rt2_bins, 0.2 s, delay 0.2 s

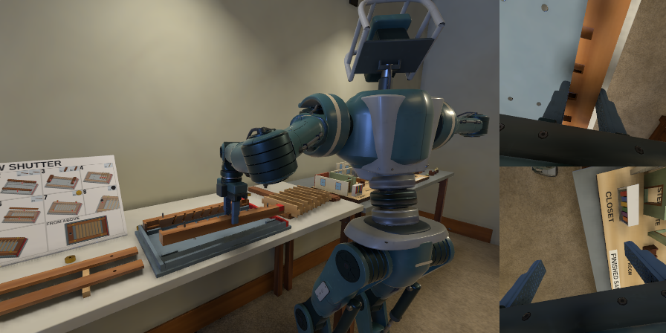R 329 -373 158, 0 0 -100, 95 32 0, 110. L 142 453 91, 0 3 -100, -96 -29 0, 36. Base. Camera -532 620 388, 93 -32 -19, -32 -95 0

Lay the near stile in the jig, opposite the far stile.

0 128 128 128 128 128 128 0 128 128 127 128 128 127 255 128 128 128
